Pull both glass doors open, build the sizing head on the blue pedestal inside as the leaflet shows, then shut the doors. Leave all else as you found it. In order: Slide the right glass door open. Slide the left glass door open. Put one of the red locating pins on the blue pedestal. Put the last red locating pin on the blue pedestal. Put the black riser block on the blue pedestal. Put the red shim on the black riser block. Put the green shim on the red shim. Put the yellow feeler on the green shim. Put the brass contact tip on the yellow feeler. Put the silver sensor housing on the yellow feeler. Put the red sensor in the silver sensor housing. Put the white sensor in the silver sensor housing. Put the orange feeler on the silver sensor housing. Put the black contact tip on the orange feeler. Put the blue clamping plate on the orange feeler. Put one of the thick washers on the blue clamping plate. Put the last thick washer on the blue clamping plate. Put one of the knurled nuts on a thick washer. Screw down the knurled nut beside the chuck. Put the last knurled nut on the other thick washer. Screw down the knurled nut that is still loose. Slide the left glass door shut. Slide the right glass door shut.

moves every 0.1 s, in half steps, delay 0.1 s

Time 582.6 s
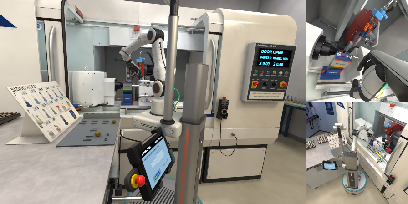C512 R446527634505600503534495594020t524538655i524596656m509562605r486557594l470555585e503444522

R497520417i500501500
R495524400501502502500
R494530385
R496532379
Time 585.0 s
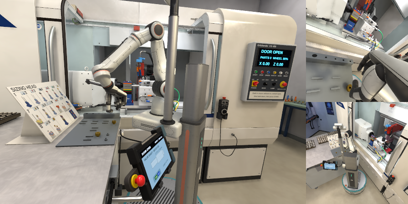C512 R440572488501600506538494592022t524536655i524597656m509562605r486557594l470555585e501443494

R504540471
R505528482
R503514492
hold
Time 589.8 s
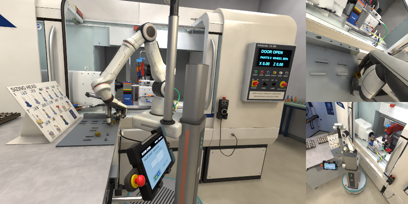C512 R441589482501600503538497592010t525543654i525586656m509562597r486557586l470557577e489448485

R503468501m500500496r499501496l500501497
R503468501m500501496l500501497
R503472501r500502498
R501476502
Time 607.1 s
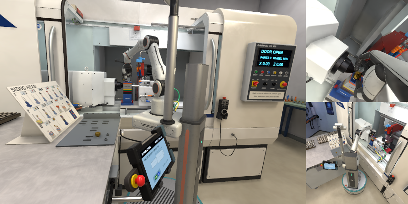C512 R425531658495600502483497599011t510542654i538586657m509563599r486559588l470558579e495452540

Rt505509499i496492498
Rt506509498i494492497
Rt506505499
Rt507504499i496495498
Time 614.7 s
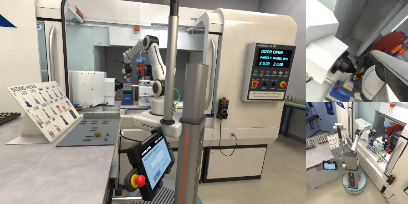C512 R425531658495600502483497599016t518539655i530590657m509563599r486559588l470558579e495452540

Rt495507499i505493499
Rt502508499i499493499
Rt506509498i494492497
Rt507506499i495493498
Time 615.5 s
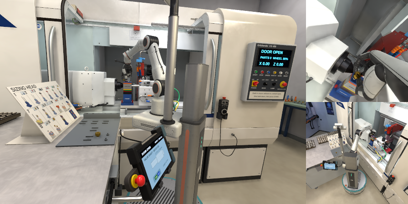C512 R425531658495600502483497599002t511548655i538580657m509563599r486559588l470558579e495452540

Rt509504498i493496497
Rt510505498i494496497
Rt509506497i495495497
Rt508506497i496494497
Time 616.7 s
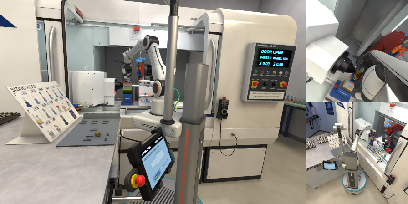C512 R425531658495600502483497599015t515540655i533588657m509563599r486559588l470558579e495452540

Rt499507499i501493499
Rt505509499i496492498
Rt506509498i494492497
Rt506505499i495494498
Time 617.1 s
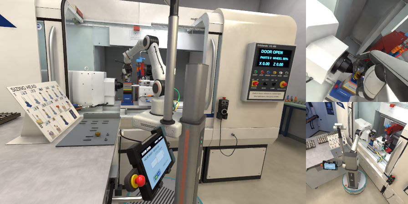C512 R425531658495600502483497599002t508548654i540580656m509563599r486559588l470558579e495452540

Rt507504498i496495497
Rt508504498i495495497
Rt509504498i495496497
Rt509504498i493496497
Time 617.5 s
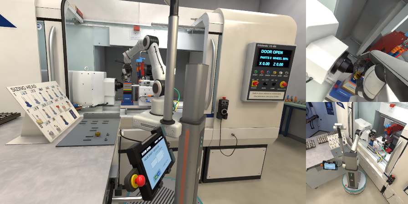C512 R425531658495600502483497599004t511547655i537581657m509563599r486559588l470558579e495452540

Rt510505497i494496496
Rt509505497i494495497
Rt509506497i496494497
R501498497i497494497
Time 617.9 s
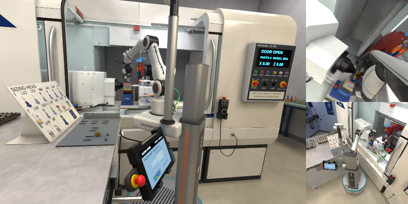C512 R425531658495600502483497599009t519544655i529585657m509563599r486559588l470558579e495452540

Rt502498500i498502500
Rt500495500i499505500
Ri501505500
Rt495498500i506502500
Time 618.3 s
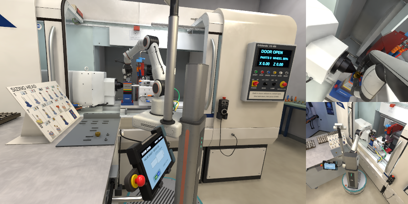C512 R425531658495600502483497599012t523542655i525586657m509563599r486559588l470558579e495452540

Rt489502500i511498500
Rt485506500i513494500
Rt489507500i510493500
Rt496507499i503494499
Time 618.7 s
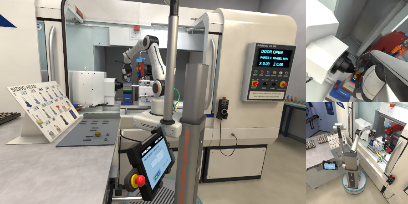C512 R425531658495600502483497599013t512541655i537587657m509563599r486559588l470558579e495452540

Rt503508498i497493498
Rt506509498i494492497
Rt507506499
Rt506504499
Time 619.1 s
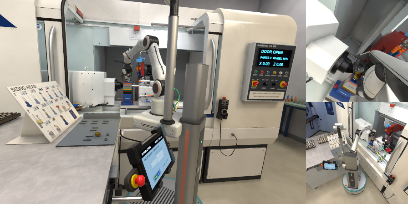C512 R425531658495600502483497599002t509549654i538580656m509563599r486559588l470558579e495452540

Rt507504498i496495497
Rt508503498i495496497
Rt510503498i494496497
Rt510504498i493496497
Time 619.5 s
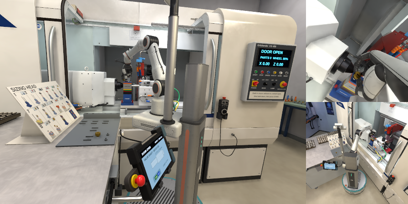C512 R425531658495600502483497599004t511547654i536582657m509563599r486559588l470558579e495452540

Rt510505497i494495497
Rt509506497i495494497
Rt508507497i497494497
Rt504499500i498501500
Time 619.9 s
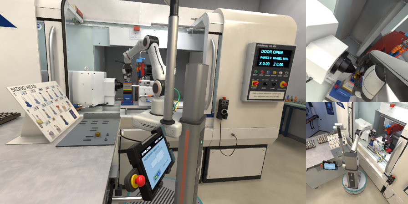C512 R425531658495600502483497599009t520543655i528585657m509563599r486559588l470558579e495452540

Rt502497500i499504500
Rt501496500i500505500
Rt497497499i503503499
Rt491500500i509500500
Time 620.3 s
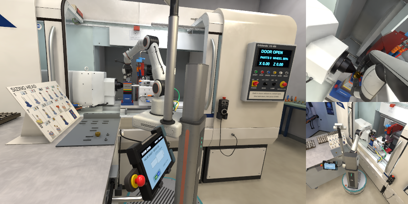C512 R425531658495600502483497599014t523540655i525589657m509563599r486559588l470558579e495452540

Rt486504500i513496500
Rt487506500i512494500
Rt493507499i506493499
Rt501508499i500493499
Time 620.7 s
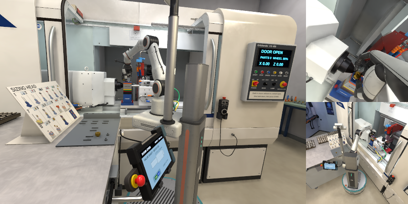C512 R425531658495600502483497599012t511541655i537587657m509563599r486559588l470558579e495452540

Rt505509499i495491498
Rt506508499i495492498
Rt506505499i496495498
Rt507504498i496496497
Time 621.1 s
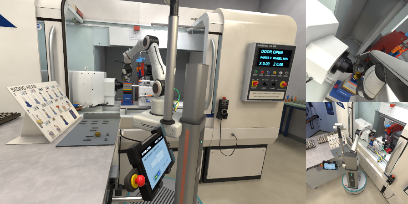C512 R425531658495600502483497599001t509549654i539580656m509563599r486559588l470558579e495452540

Rt508503498i495496497
Rt509503498i494496497
Rt510503498i494496497
Rt510504498i494496497
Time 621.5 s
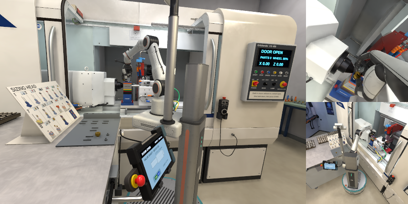C512 R425531658495600502483497599005t513546655i535582657m509563599r486559588l470558579e495452540

Rt509505497i494495497
Rt508506497
Rt507507497i498494497
Rt503498500i499503500
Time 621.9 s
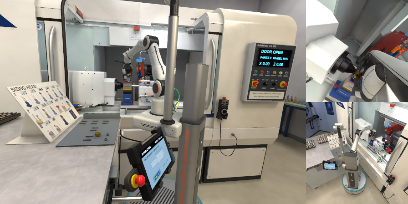C512 R425531658495600502483497599010t520543655i527585657m509563599r486559588l470558579e495452540

Rt501495500i499505500
Rt499496500i501505500
Rt493499500i506501500
Rt488503500i511497500
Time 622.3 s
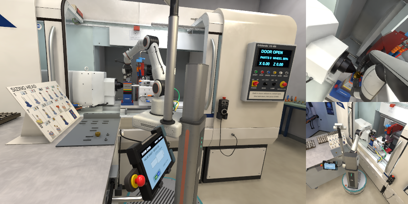C512 R425531658495600502483497599016t523539655i526589657m509563599r486559588l470558579e495452540

Rt486506500i513494500
Rt491507499i509494499
Rt498507499i503494499
Rt504508499i497492498
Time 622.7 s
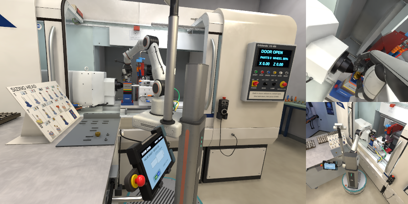C512 R425531658495600502483497599008t507544655i540584657m509563599r486559588l470558579e495452540

Rt506509499i494491498
Rt506506499i495494498
Rt507504499
Rt508504498i496496497
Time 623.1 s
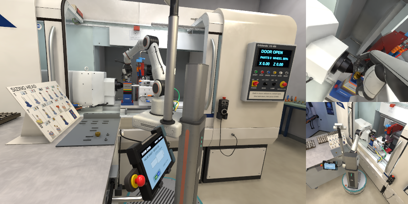C512 R425531658495600502483497599001t509549655i538580657m509563599r486559588l470558579e495452540

Rt508504498i494496497
Rt509504497i494496497
Rt510504497i494496497
Rt509505497i494495497
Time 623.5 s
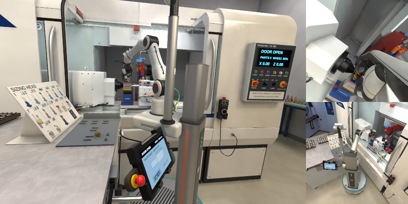C512 R425531658495600502483497599006t514546655i534583657m509563599r486559588l470558579e495452540

Rt509506497i495495497
Rt507507497i497494497
Rt503499500i498502500
Rt501496500i499505500
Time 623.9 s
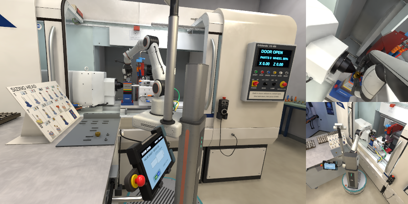C512 R425531658495600502483497599010t522543655i526585657m509563599r486559588l470558579e495452540

Rt500495500i500505500
R501498497t496497500i504502500
Rt490501500i510499500
Rt486505500i513495500
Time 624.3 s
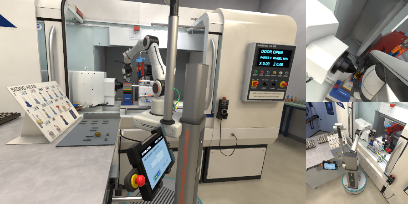C512 R425531658495600502483497599017t522539655i527590657m509563599r486559588l470558579e495452540

Rt487507500i511494500
Rt495507499i505494499
Rt502508498i499493498
Rt506509498i495491497
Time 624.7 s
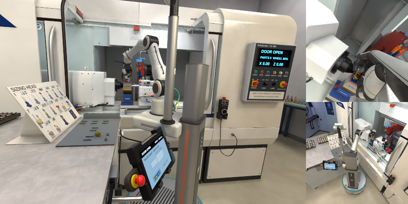C512 R425531658495600502483497599007t506545655i541584657m509563599r486559588l470558579e495452540

Rt507506499i495493498
hold
Rt507504499i495495498
Rt508504498i495496497
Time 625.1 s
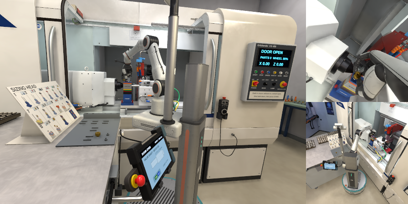C512 R425531658495600502483497599002t510549654i539580656m509563599r486559588l470558579e495452540

Rt509503498i494496497
Rt510504497i494496496
Rt510505497i493495497
Rt510506497
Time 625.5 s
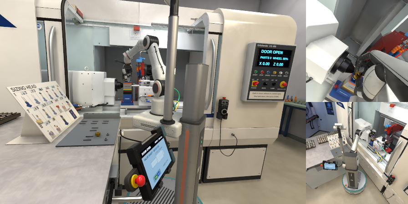C512 R425531658495600502483497599006t514546655i534583657m509563599r486559588l470558579e495452540

Rt508506497i496494497
Rt504499500i497501500
Rt502497500i499503500
Rt501495500i500505500
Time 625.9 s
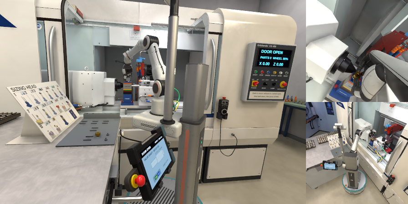C512 R425531658495600502483497599010t523543655i526586657m509563599r486559588l470558579e495452540

Rt498497499i503503499
Rt492499500i507501500
Rt487504500i512497500
Rt486506500i512494500
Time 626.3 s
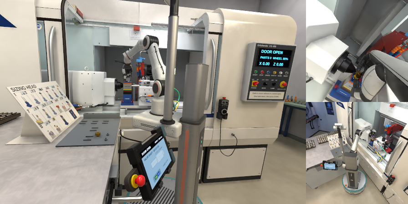C512 R425531658495600502483497599016t522539654i528590656m509563599r486559588l470558579e495452540

Rt492507500i508493500
Rt499507499i501493499
Rt505509499i496492498
Rt506509498i494492497
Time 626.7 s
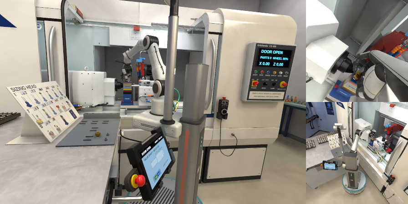C512 R425531658495600502483497599005t508547654i541582656m509563599r486559588l470558579e495452540

Rt506505499
Ri496495497
Rt507503498i495496497
Rt508503498i494496497
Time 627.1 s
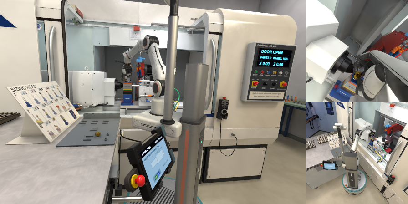C512 R425531658495600502483497599002t510549655i538580657m509563599r486559588l470558579e495452540

Rt510503498i494496497
Rt510504498i494496497
Rt510505497i494495497
Rt509506497
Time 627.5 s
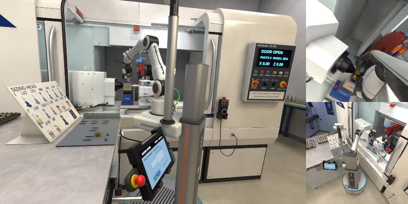C512 R425531658495600502483497599008t516544655i531584657m509563599r486559588l470558579e495452540

Rt507507497
Rt503498500i499502500
Rt501496500i499505500
Ri501505500
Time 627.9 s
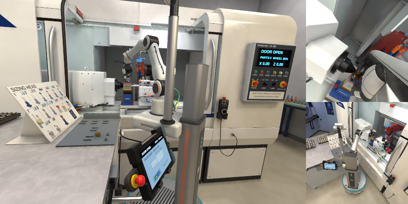C512 R425531658495600502483497599011t522542655i526586657m509563599r486559588l470558579e495452540

Rt495498500i505502500
Rt489502500i511498500
Rt486505500i513494500
Rt489507499i510493499
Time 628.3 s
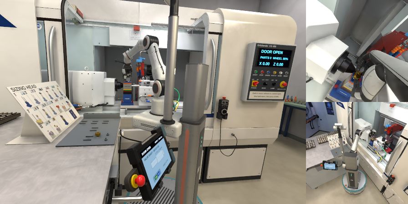C512 R425531658495600502483497599016t517539655i532590657m509563599r486559588l470558579e495452540

Rt496507499i503493499
Rt502508499i497493498
Rt506509499i494492498
Rt506506499
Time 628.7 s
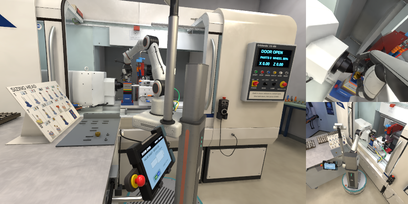C512 R425531658495600502483497599002t508548654i540581656m509563599r486559588l470558579e495452540

Rt506504499
R502500499t507504498i496495497
Rt508503498i494496497
Rt509503498
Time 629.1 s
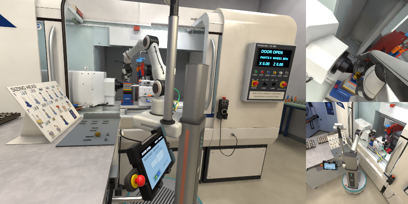C512 R425531658495600502483497599002t510548655i537580657m509563599r486559588l470558579e495452540

Rt510504497i494496497
Rt510505497i494496497
Rt509506497i494495497
Rt508507497i496495497
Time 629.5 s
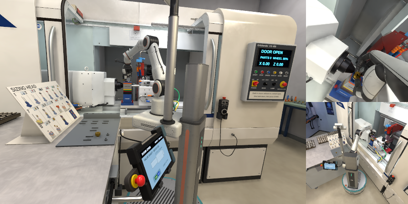C512 R425531658495600502483497599008t518544655i530584657m509563599r486559588l470558579e495452540

Rt504499500i498501500
Rt502497500i500504500
Rt500496500i500505500
Rt496497500i503503500
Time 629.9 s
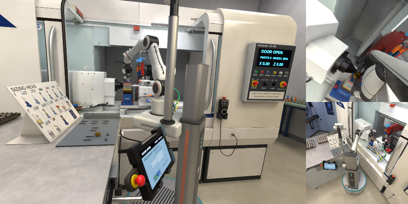C512 R425532658495600502483497599012t523541655i525587657m509563599r486559588l470558579e495452540

Rt491500500i509500500
Rt487504500i513496500
Rt487506500i512494500
Rt493507499i506494499
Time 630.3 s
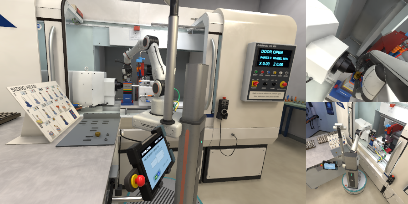C512 R425532658495600502483497599014t514540655i535588657m509563599r486559588l470558579e495452540

Rt500508499i499493499
Rt506509498i495491497
Rt507508499i495492498
Rt507505499i496495498
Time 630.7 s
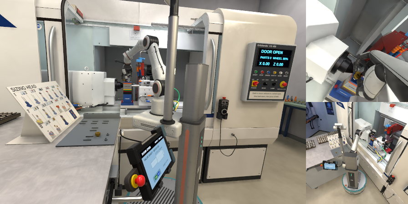C512 R425532658495600502483497599002t508548654i539580656m509563599r486559588l470558579e495452540

Rt507504498
Rt508504498i495496497
Rt509504498i494496497
Rt510504498i493496497
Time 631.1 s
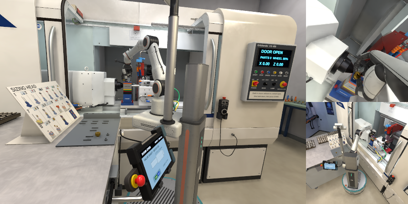C512 R425532658495600502483497599004t511547655i537581657m509563599r486559588l470558579e495452540

Rt510505497i494496497
Rt510506497i495495497
Rt508507497i496494497
Rt507507497
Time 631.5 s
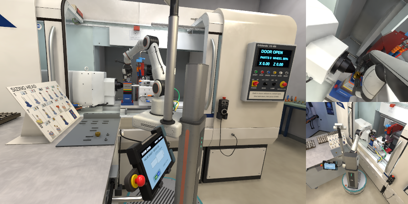C512 R425532658495600502483497599009t519544655i529585657m509563599r486559588l470558579e495452540

Rt502498499i498503500
Rt501495499i500506500
Rt499496499i502505500
R501498497t494498500i507502500
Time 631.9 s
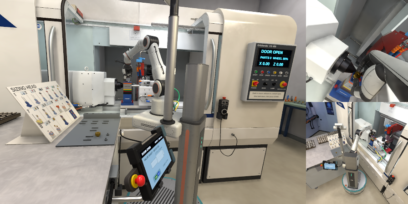C512 R425532658495600502483497599013t523541654i525588657m509563599r486559588l470558579e495452540

Rt488503500i512497500
Rt486506500i513494500
Rt490507500i508493500
Rt497507500i501493499
